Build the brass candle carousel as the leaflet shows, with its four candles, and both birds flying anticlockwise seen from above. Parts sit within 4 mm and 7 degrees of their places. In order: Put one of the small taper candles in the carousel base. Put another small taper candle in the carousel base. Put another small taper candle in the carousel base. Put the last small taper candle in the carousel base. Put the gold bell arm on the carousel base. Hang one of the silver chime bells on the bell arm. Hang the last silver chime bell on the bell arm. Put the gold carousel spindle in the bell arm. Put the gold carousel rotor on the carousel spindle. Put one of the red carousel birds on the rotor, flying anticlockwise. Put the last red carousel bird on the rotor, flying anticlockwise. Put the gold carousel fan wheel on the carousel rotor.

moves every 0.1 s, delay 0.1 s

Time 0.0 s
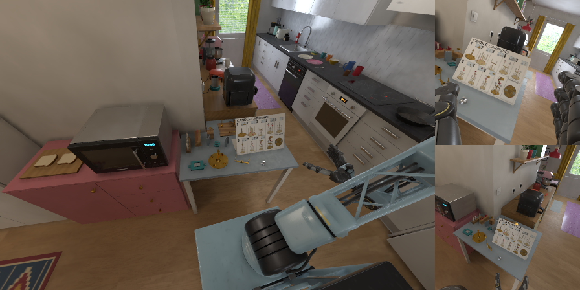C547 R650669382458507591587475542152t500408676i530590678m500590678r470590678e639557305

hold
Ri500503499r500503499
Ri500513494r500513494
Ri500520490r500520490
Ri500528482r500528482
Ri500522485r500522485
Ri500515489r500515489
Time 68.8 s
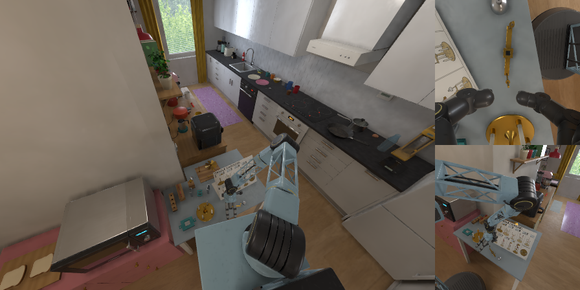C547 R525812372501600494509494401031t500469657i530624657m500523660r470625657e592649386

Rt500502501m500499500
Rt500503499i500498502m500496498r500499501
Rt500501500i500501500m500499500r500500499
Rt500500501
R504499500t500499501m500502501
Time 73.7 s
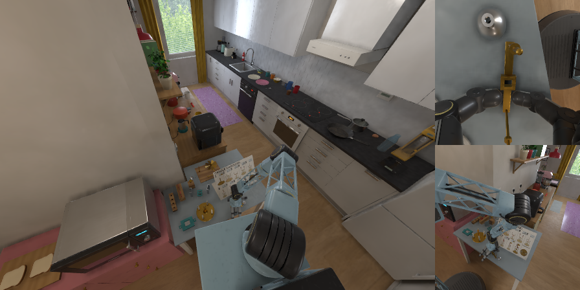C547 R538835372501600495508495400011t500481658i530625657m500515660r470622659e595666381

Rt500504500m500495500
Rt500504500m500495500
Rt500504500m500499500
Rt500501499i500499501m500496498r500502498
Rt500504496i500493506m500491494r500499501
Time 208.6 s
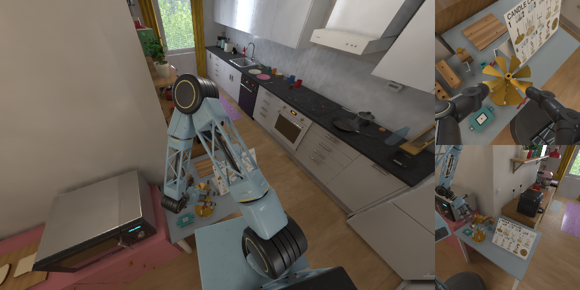C547 R469717350525581554593495465059t500458676i530624657m500540678r470625657e482560358

R486501470
R491504479
R494506487e488511499
R497505494
hold
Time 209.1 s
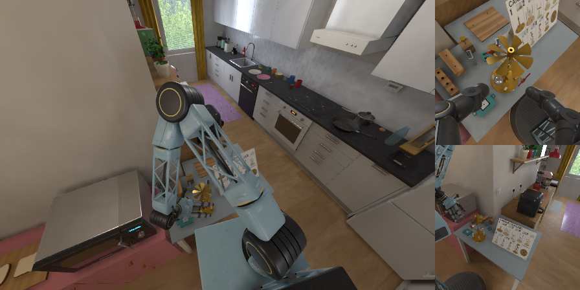C547 R463718337525580554593495464059t500458676i530624657m500540678r470625657e472564353

hold
hold
hold
hold
hold
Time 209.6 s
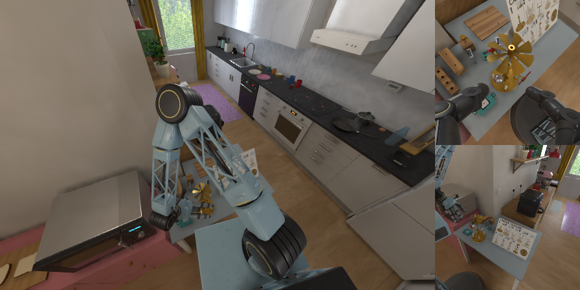C547 R462719336525580554593495464059t500458676i530624657m500540678r470625657e471565353

hold
hold
hold
hold
hold
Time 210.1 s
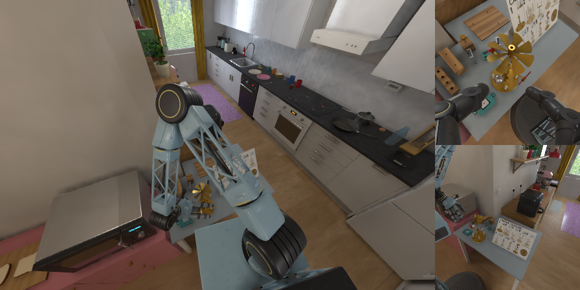C547 R462719336525581554593495464059t500458676i530624657m500540678r470625657e471565353

done
